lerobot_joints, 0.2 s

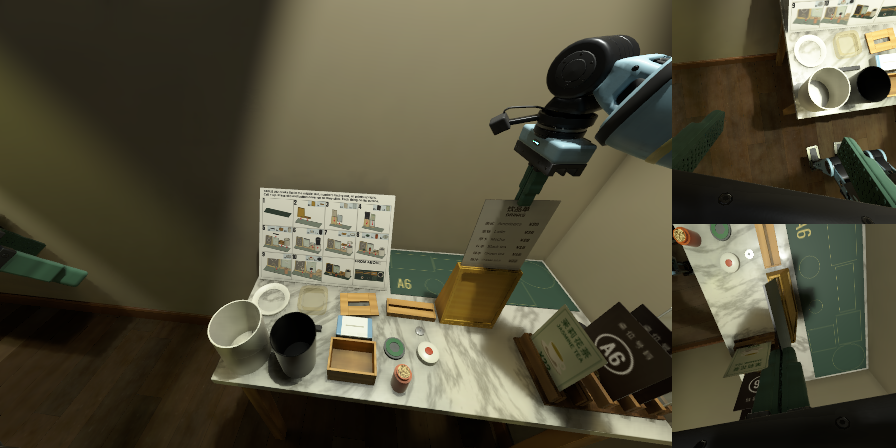R joints 124 35 -87 66 94 -107 -59, 591 -300 390, 0 -5 -100, 100 0 0, 0. L joints 145 98 -92 130 -78 94 -166, 343 421 393, 39 -15 -91, -35 -94 1, 110. Torso joints 460. Base. Camera 166 10 631, 78 9 -62, 12 -99 0
{"right_j1.pos": 124.3, "right_j2.pos": 35.4, "right_j3.pos": -86.8, "right_j4.pos": 66.1, "right_j5.pos": 93.5, "right_j6.pos": -106.8, "right_j7.pos": -58.7, "right_grip.pos": 0, "left_j1.pos": 145.0, "left_j2.pos": 98.5, "left_j3.pos": -91.7, "left_j4.pos": 129.7, "left_j5.pos": -77.6, "left_j6.pos": 94.2, "left_j7.pos": -165.9, "left_grip.pos": 100, "t1.pos": 459.7, "forward.pos": 0.0, "left.pos": 0.0, "turn_left.pos": 0.0}

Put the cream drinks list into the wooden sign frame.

{"right_j1.pos": 122.1, "right_j2.pos": 37.5, "right_j3.pos": -86.1, "right_j4.pos": 67.3, "right_j5.pos": 93.7, "right_j6.pos": -104.6, "right_j7.pos": -59.4, "right_grip.pos": 0, "left_j1.pos": 145.0, "left_j2.pos": 98.4, "left_j3.pos": -91.7, "left_j4.pos": 129.7, "left_j5.pos": -77.6, "left_j6.pos": 94.2, "left_j7.pos": -165.8, "left_grip.pos": 100, "t1.pos": 459.7, "forward.pos": -0.1, "left.pos": 0.0, "turn_left.pos": 0.0}
